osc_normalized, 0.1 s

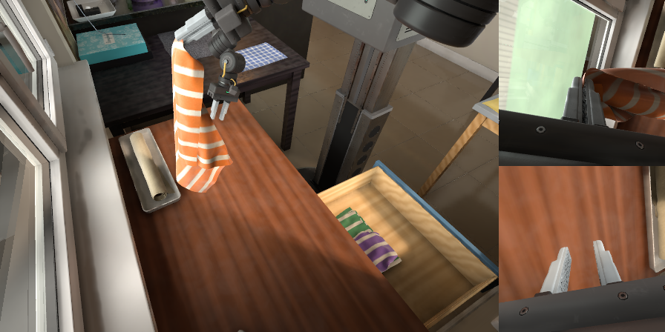R 464 -203 912, 47 16 -87, 88 -3 47, 31. L 623 75 1366, 81 -35 -47, -50 3 -87, 2. Camera 783 602 1606, -32 -57 -76, -86 51 -1

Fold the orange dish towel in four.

[0.002, 0.001, 0.000, 0.000, 0.000, 0.000, 0.44, -0.004, -0.005, -0.001, 0.000, 0.000, 0.000, 1.00]
